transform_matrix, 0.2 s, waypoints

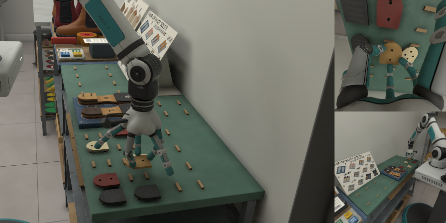R 528 -308 63, 0 0 -100, 61 79 0, 47, tips 0 -31 148, 112 -36 129, 19 25 148, -19 25 148, -112 -37 129. Base. Camera 393 -1233 641, 19 89 -42, 98 -18 8
matrix: -0.790 0.612 -0.003 0.528 0.612 0.790 0.000 -0.308 0.002 -0.002 -1.000 0.063; gripper: 0.047; thumb: 0.000 -0.031 0.148; index: 0.112 -0.036 0.129; middle: 0.019 0.025 0.148; ring: -0.019 0.025 0.148; little: -0.112 -0.037 0.129
base: 0.000 0.000 0.000

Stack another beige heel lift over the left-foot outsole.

matrix: -0.790 0.613 -0.005 0.515 0.613 0.790 0.001 -0.274 0.004 -0.003 -1.000 0.087; gripper: 0.032; thumb: 0.000 -0.014 0.140; middle: 0.005 0.010 0.139; ring: -0.005 0.012 0.139
